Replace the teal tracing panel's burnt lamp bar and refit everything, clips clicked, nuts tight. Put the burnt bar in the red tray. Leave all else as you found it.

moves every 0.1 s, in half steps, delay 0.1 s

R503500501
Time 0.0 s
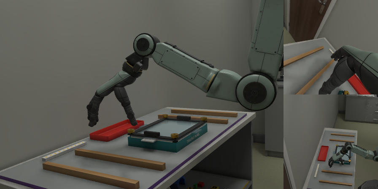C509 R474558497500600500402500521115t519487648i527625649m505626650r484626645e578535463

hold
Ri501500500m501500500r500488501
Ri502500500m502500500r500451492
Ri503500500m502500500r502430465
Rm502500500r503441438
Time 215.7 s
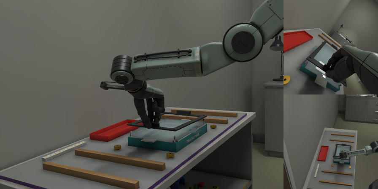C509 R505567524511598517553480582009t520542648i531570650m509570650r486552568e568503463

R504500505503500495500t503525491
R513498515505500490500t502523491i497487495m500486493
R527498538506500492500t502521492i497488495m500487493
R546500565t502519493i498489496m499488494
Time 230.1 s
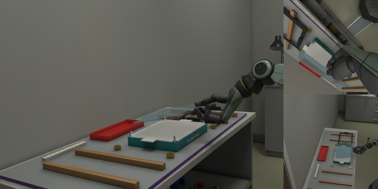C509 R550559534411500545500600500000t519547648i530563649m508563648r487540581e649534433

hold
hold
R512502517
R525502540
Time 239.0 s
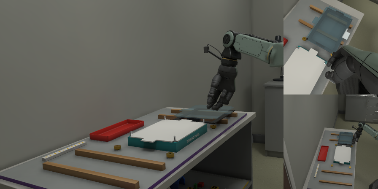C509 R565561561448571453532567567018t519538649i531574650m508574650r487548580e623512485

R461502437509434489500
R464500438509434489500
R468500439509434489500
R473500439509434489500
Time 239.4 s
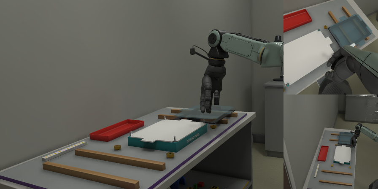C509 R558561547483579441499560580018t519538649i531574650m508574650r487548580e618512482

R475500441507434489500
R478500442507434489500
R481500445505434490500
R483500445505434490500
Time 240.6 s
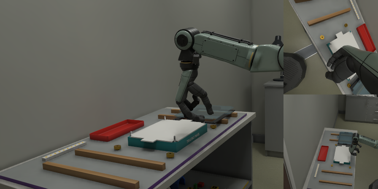C509 R551561516564577503424562518018t519538649i531574650m508574650r487548580e608514467

R485504461503436484500
R485504461503436484500
R485504461501436483500
R484504461500436479500
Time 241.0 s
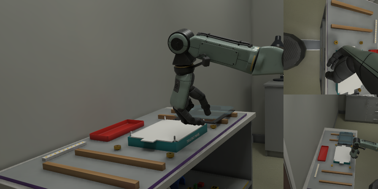C509 R548562510562569537432571482018t519538649i531574650m508574650r487548580e607515461

R482504464499436477500
R481504466499440475500
R485504471500454479500
R491502478500468485500
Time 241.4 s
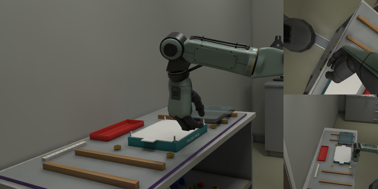C509 R543562503549559564460581456018t519538649i531574650m508574650r487548580e604515457

R496502489498482494500
R499502496
hold
hold
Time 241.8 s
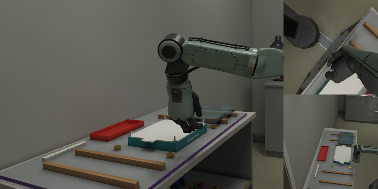C509 R542562502544558569469582451018t519538649i531574650m508574650r487548580e604515455

hold
hold
B503500500
B512500500
B524500502
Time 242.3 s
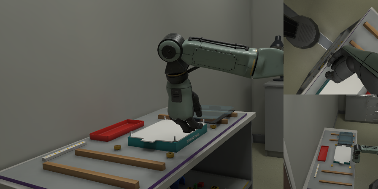C509 R542561502544558569468582452018t519538649i531574650m508574650r487548580e603515455

B536500508
B546501511
B552501510
B554501509
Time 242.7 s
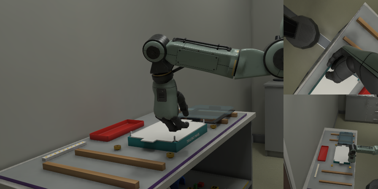C509 R529561507545558568468582452018t519538649i531574650m508574650r487548580e589515459

B552502508
B547502509
B540502506
B529502503
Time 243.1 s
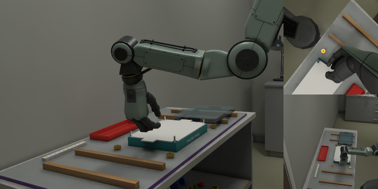C509 R506561510545557569468582452018t519538649i531574650m508574650r487548580e567515464

R505502509500500500500 B517502501
hold
hold
R514496504
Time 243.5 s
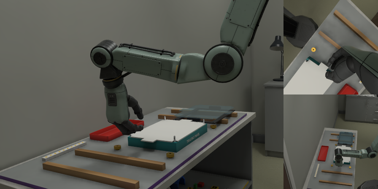C509 R495562511545557569470582452018t519538649i531574650m508574650r487548580e559515466

hold
R489506497
hold
hold
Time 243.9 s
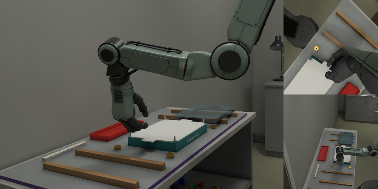C509 R498561513544558569469582451018t519538649i531574650m508574650r487548580e559515466

hold
hold
hold
R494528500 B500500500
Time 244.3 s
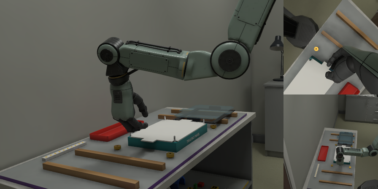C509 R498561512544557569469582452018t519538649i531574650m508574650r487548580e558514466

R496552501
R501568502
R502572506
R507564508
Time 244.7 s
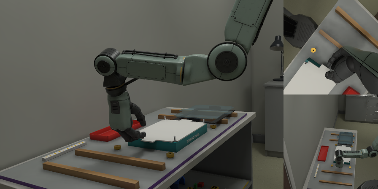C509 R496571511545556569470583453018t519538649i531574650m508574650r487548580e559515466

R512548511
R511526507
R504508501
hold
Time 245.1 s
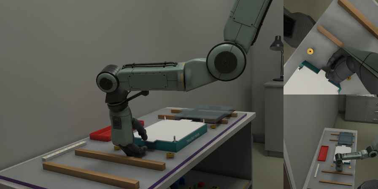C509 R497582512545557569469582452018t519538649i531574650m508574650r487548580e559515466

hold
R497502499
hold
R501502502
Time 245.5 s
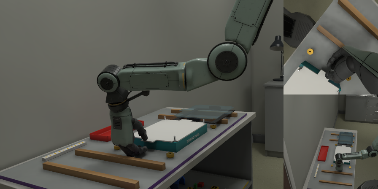C509 R496582511544557569469582452018t519538649i531574650m508574650r487548580e559515466

R504502505
hold
R506500506
hold
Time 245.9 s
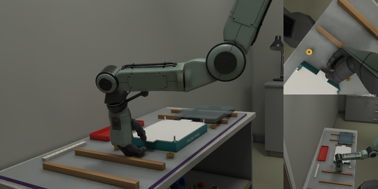C509 R496582511544557569469582452018t519538649i531574650m508574650r487548580e559515466

hold
R509500508
R517498515
R521498521
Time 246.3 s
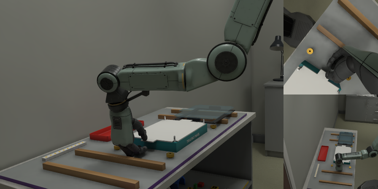C509 R497582512544557569469582452018t519538649i531574650m508574650r487548580e559515466

R520500523
R516500524
R514500519
R507502510
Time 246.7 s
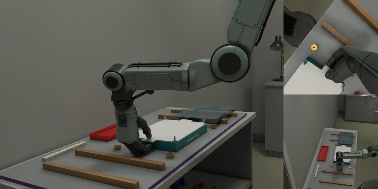C509 R500581517544557569469582452018t519538649i531574650m508574650r487548580e562516467

hold
R503500501
hold
Rt500502500i500497500m500499500
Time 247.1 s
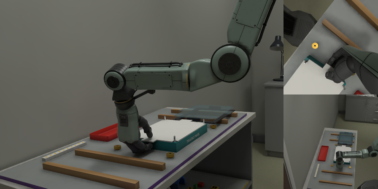C509 R501581518544557569469582452018t519538649i531574650m508574650r487548580e562516468

Rt500506500i500494500m500496500
R503502501i500494500
Rt500505500i500494500m500495500
Rt500505500i500494500m500495500
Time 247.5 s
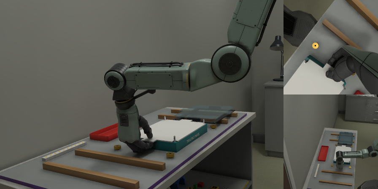C509 R501581518544557569469582452009t520542649i531570650m508571650r487548580e563516468

Rt500500499i500498499m500495500
Rt500500499m500495500
Rt501512496i499492497m500496498r500500499
Rt504533487i497483494m499488493r500500497
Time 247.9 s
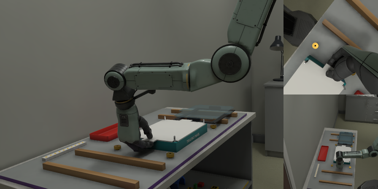C509 R501581518544557569469582452006t519542649i531567650m508567650r487548580e563516468

Rt507548475i494475489m498480487r500500496
Rt508551470i493472486m498477485
Rr500500496
Rt507549471
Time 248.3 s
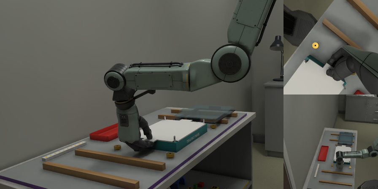C509 R501581518545556569469583453000t520547648i532565650m509566649r487548576e563516467

Rr500500497
Rr500501497
Rr500495503
Rr500495504
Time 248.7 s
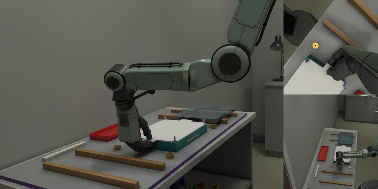C509 R501581518545556570470583453000t519547648i531566650m508566649r487549572e562516467

hold
Rr500496505
hold
Rr500497504
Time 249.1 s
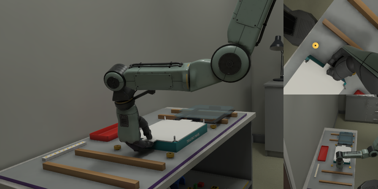C509 R501581518545556570470583453000t519547648i531566650m508566649r487542579e562516467

hold
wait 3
R500488500
R500474500
R500468500500500500500
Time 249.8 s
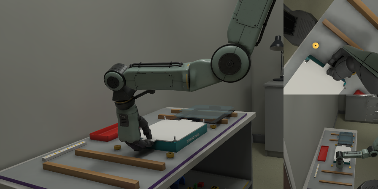C509 R501580518545556570470583453000t519547648i530566650m508566649r487540581e562516467

R502470499503500497500
R500478500508500493500
R500484500514500491500
R501488502516500491500
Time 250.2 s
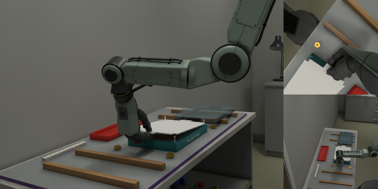C509 R501574518547552572472585456000t519548648i530565650m508565649r487540581e562516467

R503488501517500488500
R503488501517500488500
R501488502516498491500
R503488501516498491500
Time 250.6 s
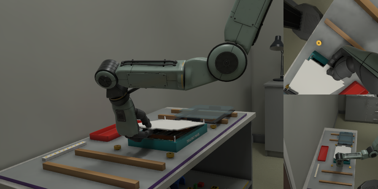C509 R502570518551538578480593468000t519547648i530564650m507564648r487540581e559515465

R503488501517500488500
R503488503517500488500
R503488503518500490500
R503490503517498488500
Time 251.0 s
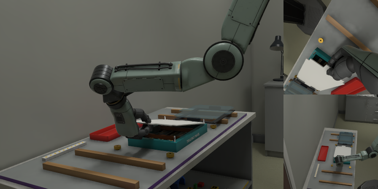C509 R502567519553523582488597480000t519547648i530563649m507563647r487540581e556514464

R504488505517498488500
R504488505518500490500
R503486503516500491500
R501474496512498492500
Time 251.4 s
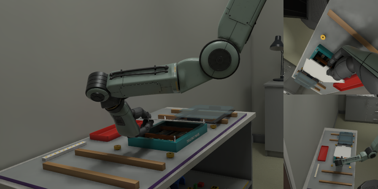C509 R502564520554508584496600493000t519546648i530562649m507563647r487540581e552512463

R496462489508500493500
R494458487505500496500
R494460487
R498476492
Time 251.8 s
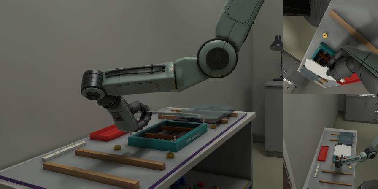C509 R501556518554501584500600499000t519545649i530561649m507563647r487540581e551512462

hold
hold
hold
R504500501504500499500
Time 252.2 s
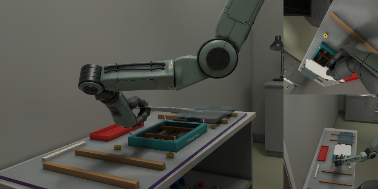C509 R500553517554501584500600499000t519545649i530561649m507563647r487540581e551512461

hold
R504500492503496497500
R506502479503488497500
R509502462504480499500
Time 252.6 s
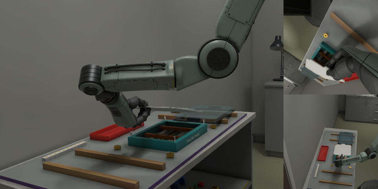C509 R500553516553500585500600500000t519545649i530561649m507563647r487540581e551512461

R510502446502472499500
R512502438502468499500
R514504437502466499500
R512504439502466499500
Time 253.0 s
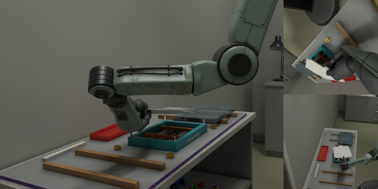C509 R501554505535501594500600499000t519545649i530561649m507563647r487540581e563517455

R512504439504466499500
R512504439504466501500
R512504439503468501500
R512504439502468499500
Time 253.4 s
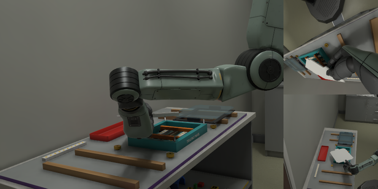C509 R501554491509501600499600499000t519545649i530561649m507563647r487540581e577520452

R511504442502466499500
R511504442503466501500
R511504442503466501500
R511504442503468501500
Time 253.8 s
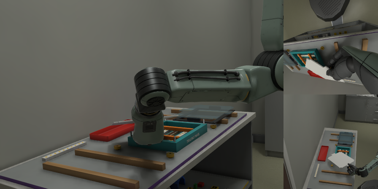C509 R502555477483501599499600499000t519545649i530561649m507563647r487540581e589522453

R511504442503468501500
R512504444503466501500
R510504445503466501500
R510504445503466501500
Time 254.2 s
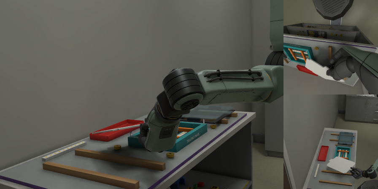C509 R503556463459501591499600498000t519545649i530561649m507563647r487540581e597522457

R509506443503466501500
R508518453503472501500
R506538471503482501500
R504548486501490502500
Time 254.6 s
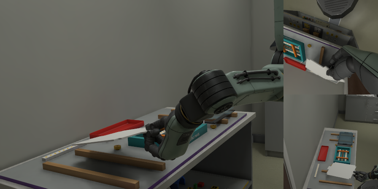C509 R504558451438501578499600498000t519545649i530561649m507563647r487540581e602521461

R503546497
R503538501499500498500
R504528501494500494500
R506518498489500491500
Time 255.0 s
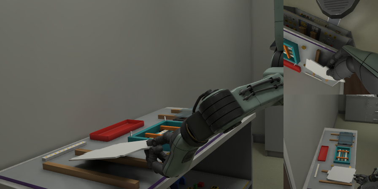C509 R504567449435502576500600498000t519546648i530561649m507563647r487540581e601521461

R506514498486500490500
R504514499486500488500
R504514499484500488500
R504514499484500488500
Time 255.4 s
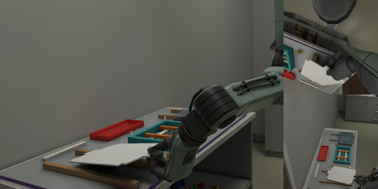C509 R505571448436514575508599488000t519546648i530561649m507563647r487540581e602521461

R506516500485500486500
R504516501485500486500
R503516501484500488500
R504516499484500488500
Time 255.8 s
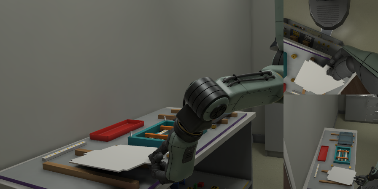C509 R505575447438529573518596477000t519547648i530562649m507563647r487540581e603521461

R504518501485500486500
R503520501486500488500
R503524501488500489500
R503526501489500491500
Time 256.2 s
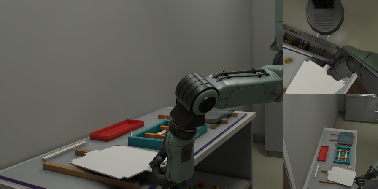C509 R506580447441542569526591467000t519547648i530563650m508565648r487540581e603521460

R503524501489500493500
R503518501492500494500
R503510501
hold
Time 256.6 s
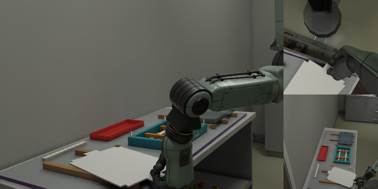C509 R506585447443549566531587461000t519548648i530564650m508566649r487540581e602522459

hold
R503506501499500498500t504526489i497486494m499488494
Rt500501500i500499500m500499500
Rt500499500i500501500m500501500
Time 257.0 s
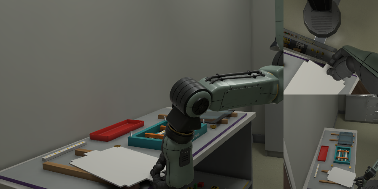C509 R506585447443549566531587462000t519547648i530565650m507566649r487540581e602522459

hold
Rt500501499i500501499m500501499
Rt500501499i500501500m500501500
Rt500498499i500505500m500505500
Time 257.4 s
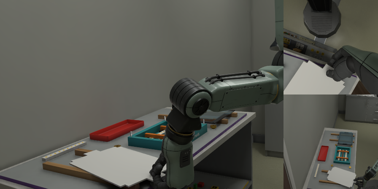C509 R506585446443550566531587461004t519543648i530566650m507567649r487540581e602522459

Rt500495499i500507500m500507500r500504499
Rt501495500m500505500r500506499
Rt501495501m501502501r500506499
Rt501499501r500504500
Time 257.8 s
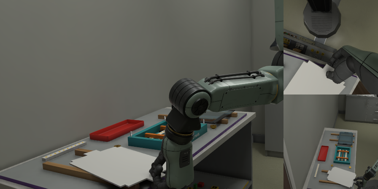C509 R506586447444550566532587461015t519539647i530572650m507573649r487543580e602522459

Rr500503500
R508500493t500502500
R521500481
R529488472
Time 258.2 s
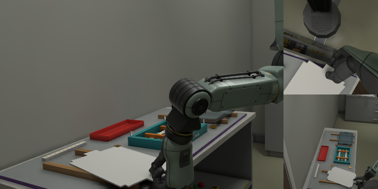C509 R506585446444550566531586461016t520538648i530573650m508573650r487548580e602522459

R529466472
R520446485499506503500
R511430503497518505500
R502432520496534508500
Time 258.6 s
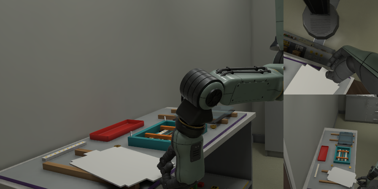C509 R512578440444550566530587460015t520539648i530573650m508573650r487548580e603521461

R494452535495550512500
R493470544495558516500
R491476545493560517500
R493480544493560519500
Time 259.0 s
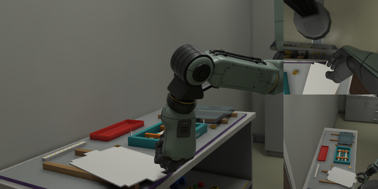C509 R512567447464549579507586450015t520539648i530573650m508573650r487548580e601522459

R495484544495560518500
R495490544495560518500
R495496544496560520500
R494500542496558520500
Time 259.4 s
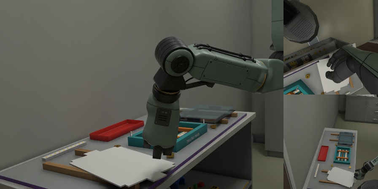C509 R511563457497551586472582450015t520539648i530573650m508573650r487548580e597522456

R494500542496556520500
R496500541498556520500
R496500541498558521500
R494498542499558523500
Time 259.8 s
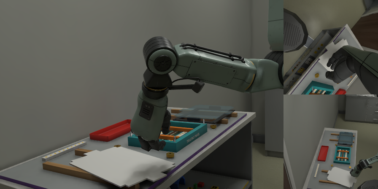C509 R511563466527555579441574468015t520539648i530573650m508573650r487548580e594522455

R494498542498556521500
R495500544498556521500
R495500545501556523500
R495498545503556524500
